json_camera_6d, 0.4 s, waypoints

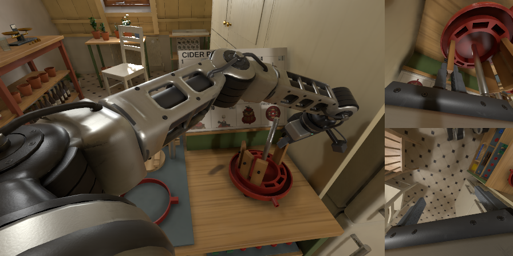R 433 151 -18, 0 80 60, -62 -47 63, 110. L 297 49 598, -17 50 85, -91 24 -33, 11. Base. Head 52 37. Camera 539, 0 -80 -60
{"right": {"position": [0.433, 0.151, -0.018], "rotation": [-0.784, 0.371, -0.498, -0.621, -0.468, 0.628], "gripper": 0.110}, "left": {"position": [0.297, 0.049, 0.598], "rotation": [0.374, 0.829, -0.415, -0.911, 0.245, -0.333], "gripper": 0.011}, "base": [0.000, 0.000, 0.000], "head": [0.900, 0.640]}

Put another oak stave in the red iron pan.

{"right": {"position": [0.433, 0.151, -0.018], "rotation": [-0.784, 0.371, -0.498, -0.621, -0.468, 0.628], "gripper": 0.110}, "left": {"position": [0.297, 0.049, 0.598], "rotation": [0.374, 0.829, -0.416, -0.911, 0.245, -0.332], "gripper": 0.024}, "base": [0.000, 0.000, 0.000], "head": [0.900, 0.640]}
